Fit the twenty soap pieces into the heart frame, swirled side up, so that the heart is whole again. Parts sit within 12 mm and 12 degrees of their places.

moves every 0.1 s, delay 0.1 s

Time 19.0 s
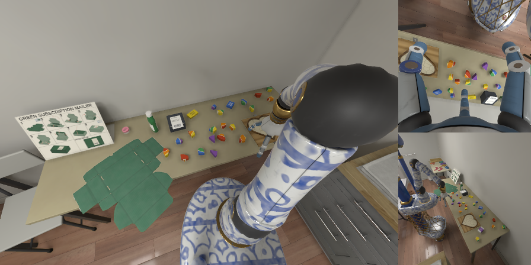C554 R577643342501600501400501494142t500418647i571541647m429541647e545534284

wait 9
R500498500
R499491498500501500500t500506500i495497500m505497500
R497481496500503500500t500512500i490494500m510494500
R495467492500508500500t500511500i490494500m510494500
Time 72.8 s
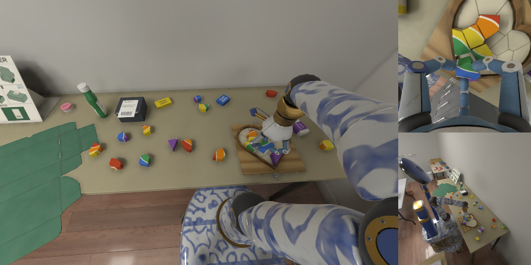C554 R565622322500600500597500525034t500475633i521512633m477513633e545535247

R500505500
R500505500
R499505500501500500500
R499505500
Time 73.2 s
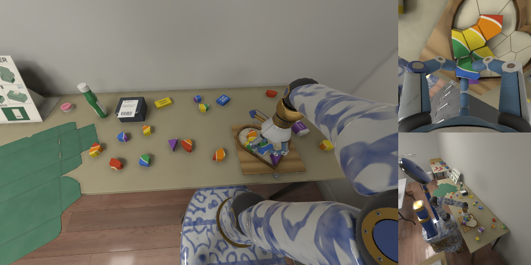C554 R565624322500600501597500525034t500475633i521512633m477513633e545534248

R499505500
R499505501
R499505500
R500505500
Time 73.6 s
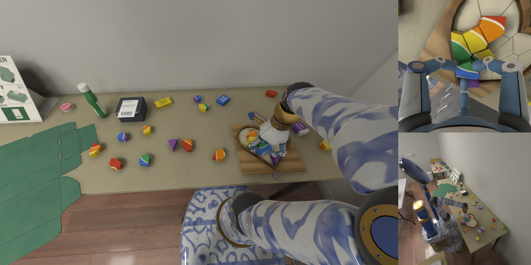C554 R564627322500600501597500525034t500475633i521512633m477513633e545534249

R500505500t500505497i492497496m508496495
R500503500t500501500i499500500m501499500
Rt500499500i501500500m499500500
Rt500498500i502501500m498501500
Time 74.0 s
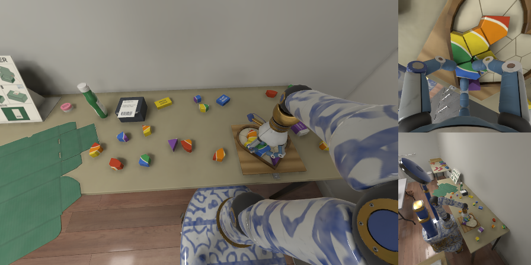C554 R564628322500600501597500525035t500475633i521512633m477512633e545534250

Rt500497500i503502500
Rt500497500i504503500m498502500
hold
hold
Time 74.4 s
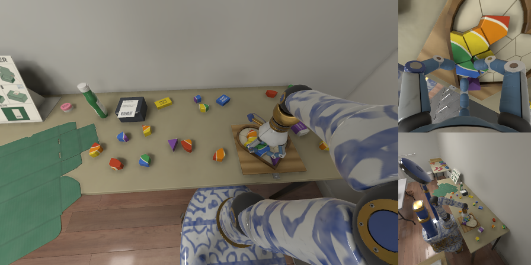C554 R564628322500600501597500525042t500471633i525514633m475514633e545534250

Ri500500499
R500495500t500497499i502502499m497502499
R500486500t500497500
R505480507500499500500
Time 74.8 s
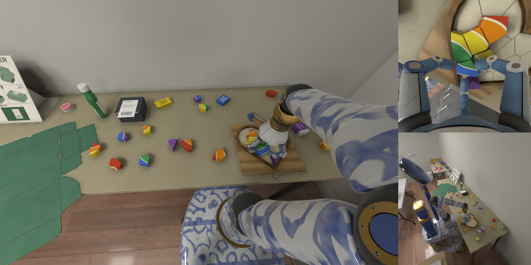C554 R564625322500600501597500525046t500469632i527516632m473516633e545534248

R517479521500497500500
R528483535500495500500
R534492545500493499500
R538498549500491499500
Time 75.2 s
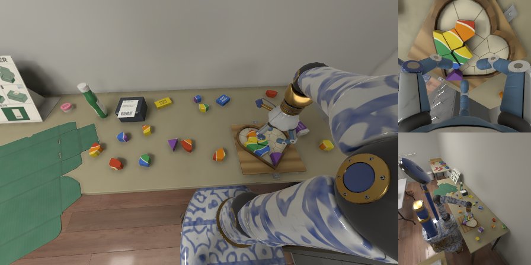C554 R575618335500600501595500532048t500468633i527516632m472516632e544533265

R540501550500491499500
R540501550501492499500
R540501550501491499500
R541502550501491499500
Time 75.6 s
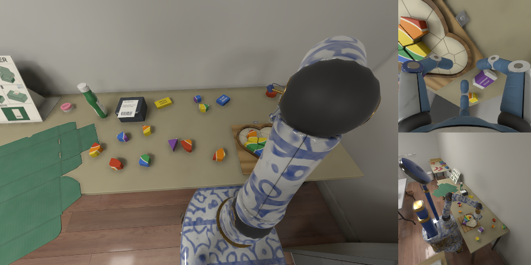C554 R593618357500600500590500544048t500468633i528516632m472516632e544538296

R540503550501491499500
R539504550501491499500
R538507549501492499500
R535509544501493500500
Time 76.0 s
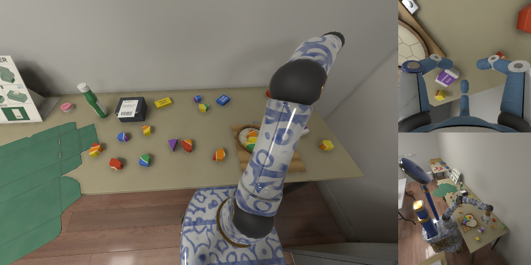C554 R610619379501600499583500555048t500468633i528516632m472516632e555554319

R530511538502494500500
R523511529502496500500
R515508519
R509505511
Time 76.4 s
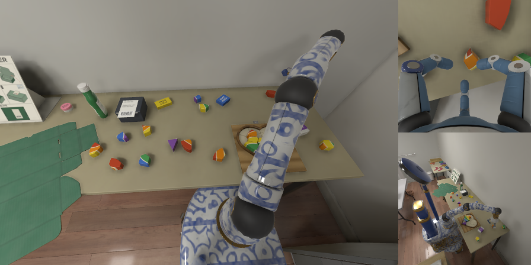C554 R620623391500600500580500560048t500468633i528516632m472516632e569571330

R504502505
hold
hold
R501507500500502499500
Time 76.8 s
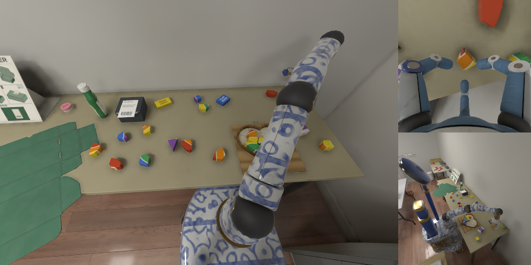C554 R622623393501600501580499560048t500468633i528516632m472516632e570573331

R502515500500504499500
R501515500500503500500
R500511500t500502500i498498500m503498500
R500507501t500504500i496497500m505497500
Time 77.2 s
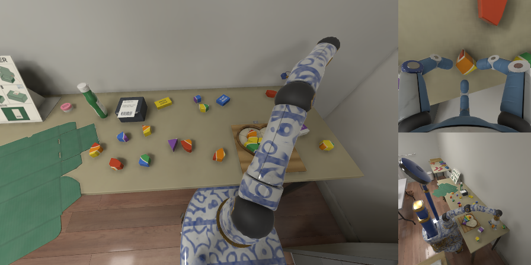C554 R622629393501600500582499557047t500468633i527516632m472516632e569573331

R500503500t500504500
Ri496498500m504498500
Rt500506500i496498500m504498500
Ri496498500m504498500
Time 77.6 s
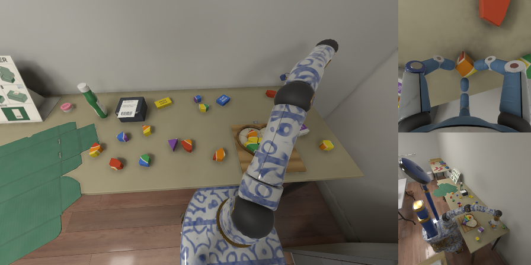C554 R622630393501600500582499557036t500474633i522513632m478513632e569573331

R500500500i496498500m504498500
Rt500498500i500499500m500499500
Rt500501498i495497497m505497497
Rt500505496i491495494m509495494
Rt500508496i488494493m512494493
R500498500
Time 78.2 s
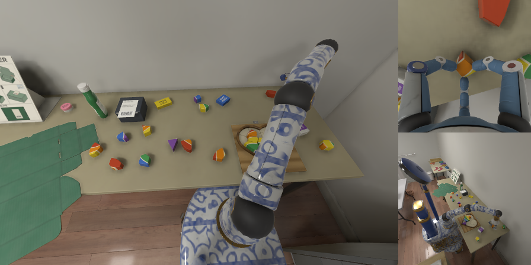C554 R622630393501600500582499557032t500476632i521512632m479511632e569573331

R500490500
R498479498500502500500
R489470489500511500500
R478467479500522500500
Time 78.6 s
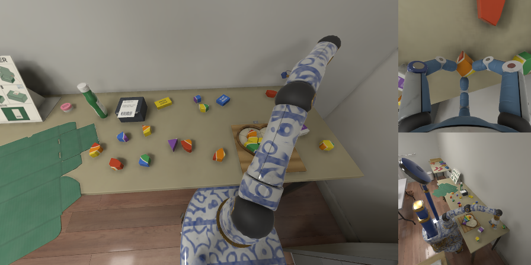C554 R621624392501600500584499554032t500476632i521512632m479511632e567569329

R467476467500534499500
R461490459500543499500e448454469
R457497456500547500500
R456498456500548500500
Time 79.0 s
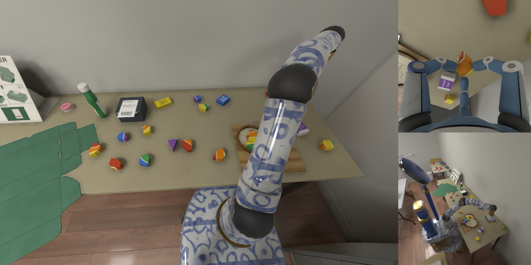C554 R606616377502600501600498502032t500476632i521512632m479511632e547549315

R456498455500548500500
R456499455500549501500
R457499456499548501500
R458499457499546500500
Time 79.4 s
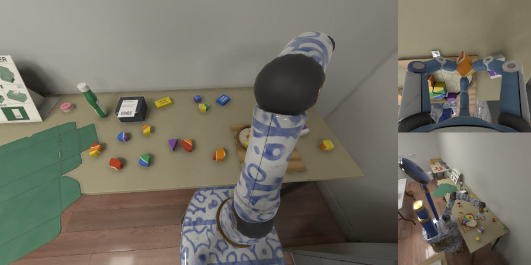C554 R586617358501600501576500435032t500476632i521512632m479511632e536536291

R463501462499538500500
R470503469499529501500
R478506478499517501500
R486506486499507500500
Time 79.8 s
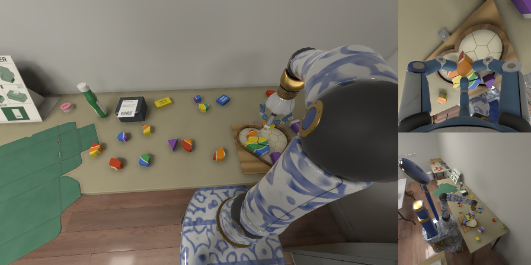C554 R571618343501600501534500406032t500476632i521512632m479511632e547533268

R493504494
hold
hold
hold
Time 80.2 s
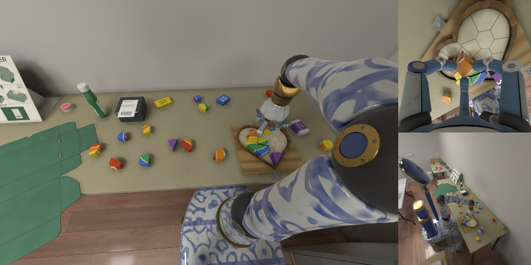C554 R569620340501600500531499405032t500476632i521512632m479511632e548533266

R500501500
R500503500
R500505501501499501500
R499505501
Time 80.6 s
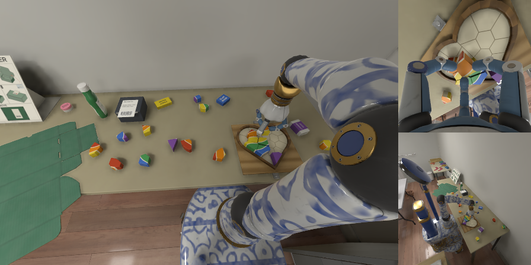C554 R569621340501600500531500405032t500476632i521512632m479511632e548533267

R499505501
R500505500
R500506500
R500505499
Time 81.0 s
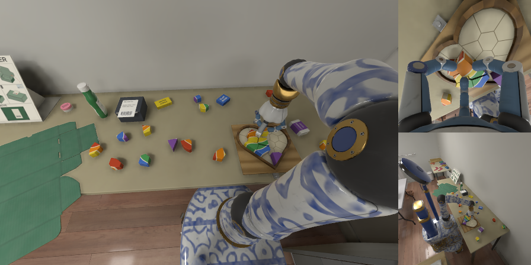C554 R568623340500600500532500405032t500476632i521512632m479511632e547533268

R499505499
R499505499
R498505499
R499505499
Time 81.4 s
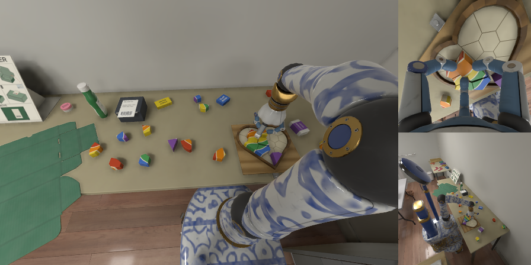C554 R568626340500600500532500405032t500476632i521512632m479511632e547533268

R500504498
R500504498t500506497i491495495m510496495
R500503499t500502499i497498499m503498499
R500502500t500499500i501500500m499500500
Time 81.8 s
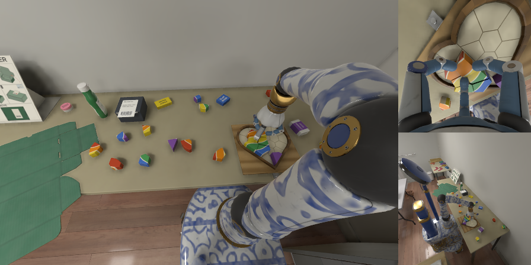C554 R568628339500600501532500405032t500476632i521512633m479511632e546533268

Rt500498500i501501500m499501500
Rt500497500i502501500m498501500
Rt500496500i503502500m497502500
Rm497502500
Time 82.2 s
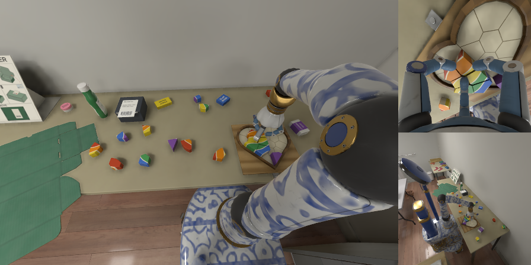C554 R568628339500600501532500405036t500473632i523512633m478512633e546533268

Rt500499500
Ri501501500
R500498500t500499500i502502500m498501500
R500489500500499500500t500497500i502502500m498502500
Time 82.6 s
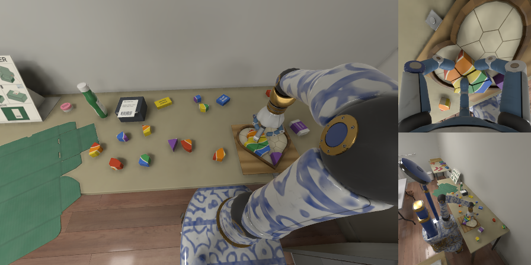C554 R568628339500600501532500405041t500471632i525514633m475514633e546533268

R497480502500496500500
R485478514500484500500
R471481527500470500500
R462489535499460500500
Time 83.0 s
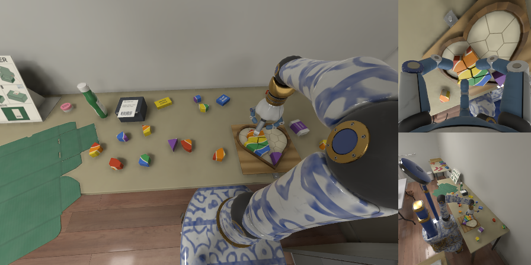C554 R561619346500600501554501416046t500469632i526515633m473515633e545533270

R458496538500454500500
R457500539500452500500
R457501539500452500500
R456502540500452501500
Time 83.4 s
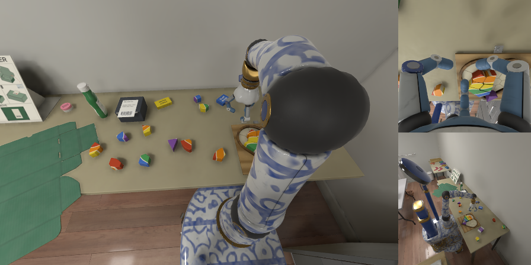C554 R543618363501600500596499472046t500469632i526515633m473516633e530535285

R456502540500452501500
R457502540500452501500
R458501539500452501500
R458501539500452501500
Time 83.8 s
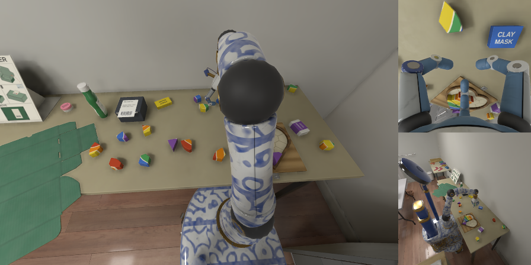C554 R524618380501600499590499544046t500469632i526515633m473516633e520542301

R459502538501454501500
R464502535501463502500
R469502530500472502500
R477502522500484501500
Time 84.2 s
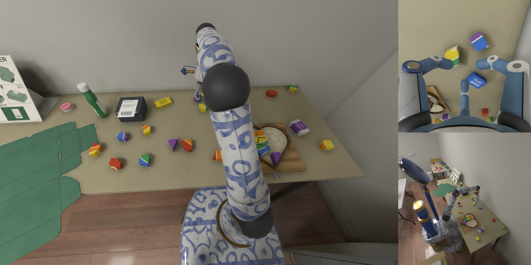C554 R508618395500600499551500586046t500469632i526515633m473516633e515553316

R485501514501494500500
R493500507501498500500
hold
hold
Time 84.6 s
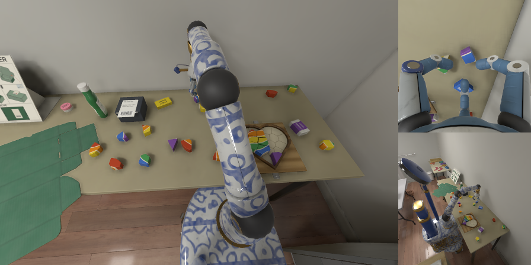C554 R503618399501600500546500589046t500469632i526515633m473516633e513557320

hold
R500507501
R499515502e494503500
R498520502501500500500
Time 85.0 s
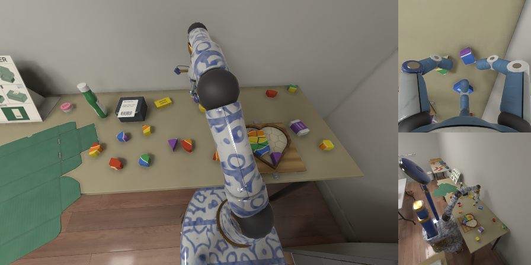C554 R503623400500600500546500589046t500469632i526515633m473516633e512558320

R499521500
R500518500
R500512500t500502500i498498500m502498500
R500506500t500504500i496497500m504497500
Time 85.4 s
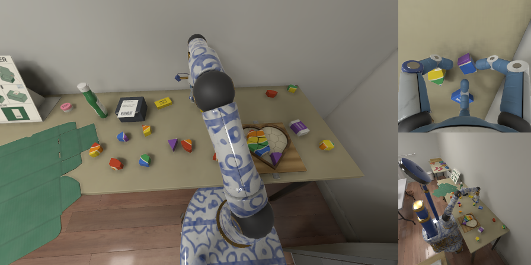C554 R503629400500600501546499589045t500469632i526515633m474515633e511558320

R500502500i496497500m504497500
Rt500504500i495498500m504498500
Rt500505500i495498500m505498500
Ri495498500m504498500
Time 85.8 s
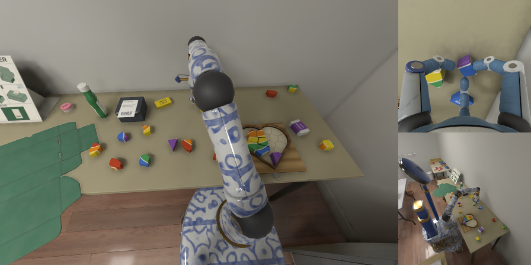C554 R503630400500600501546499589033t500475632i521512633m479512633e511558320

R500500500t500503500i496497500m504498500
Rt500503500i496497500m504497500
Rt500500499i497498498m503498498
Rt500504497i493496495m507496495
Rt500507495i489494492m512494492
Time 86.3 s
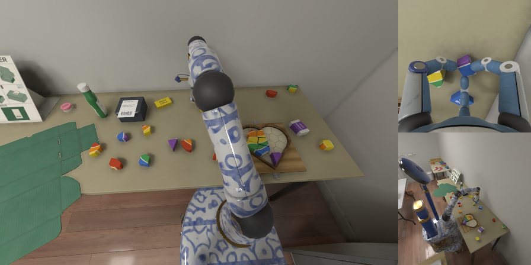C554 R503630400500600501546499589029t500476633i519510633m481511633e511558320

R500498500t500508496i488494492m512494492
R500490500
R502479498
R512470489500497500500
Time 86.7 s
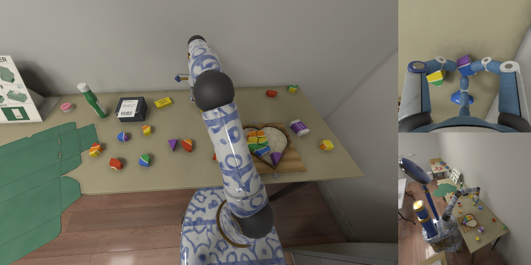C554 R503627400500600501546499589029t500476632i519510633m481511633e512557319

R523467478500493500500
R535477466500487500500
R543491458500482500500
R546497455499480500500
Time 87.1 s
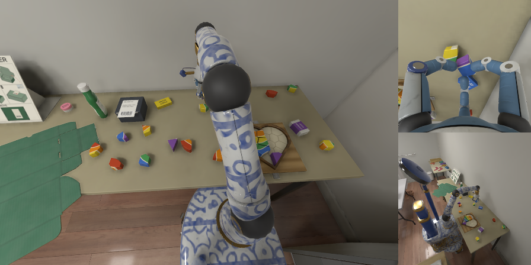C554 R515617389500600502532498595029t500476632i519510633m481511633e521544305

R547499454499479499500
R547500454499479499500
R548499453499479499500
R548499454499479499500
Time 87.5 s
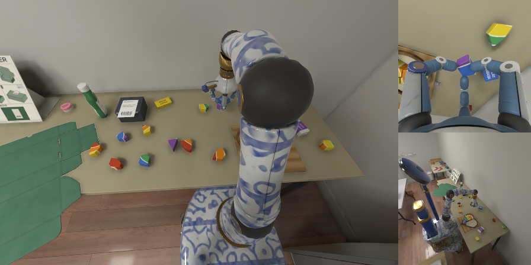C554 R535617368500600502501498600029t500476632i519510633m481511633e533535286

R548500453499479500500
R548500453499479500500
R547500454499479499500
R547500455499479499500
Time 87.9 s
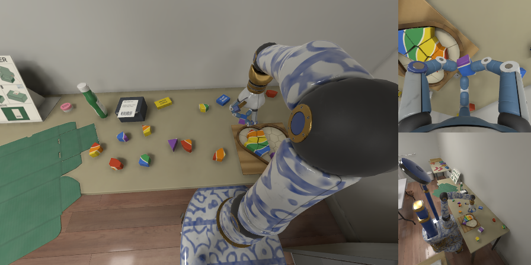C554 R555617348500600502470498595029t500476632i519510633m481511633e543532268

R546500455499480499500
R540501460499485499500e514504469
R532503468499490499500e511504477
R523505478499494499500e506502487
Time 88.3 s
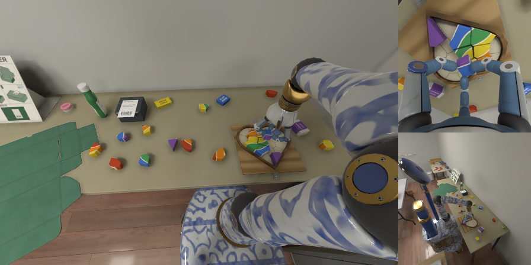C554 R573618329500600502446498584029t500476632i519510633m481511633e549534254

R514506487e502501495
R507505494
hold
hold
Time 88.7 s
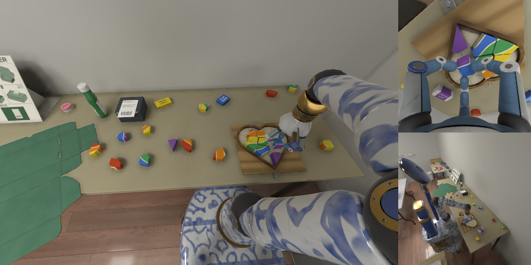C554 R579620324500600501443499582029t500476632i519510633m481511633e549534252

hold
R500501500
R499503500499500500500
R498504499
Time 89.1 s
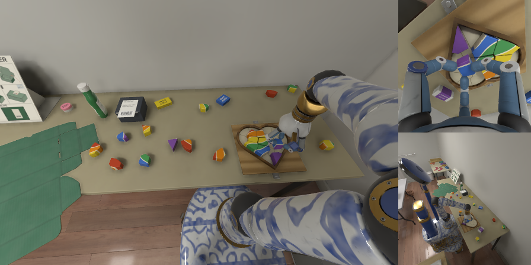C554 R579621324501600500443500582029t500476632i519510633m481511633e549534253

R498505499
R499505499
R500505499
R500505500
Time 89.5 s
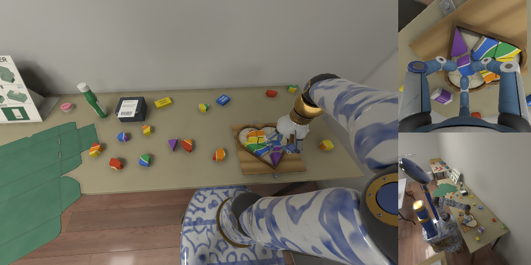C554 R578623324500600500443500582029t500476632i519510633m481511633e549534253

R500505500
R499505499
R499505498
R499505498
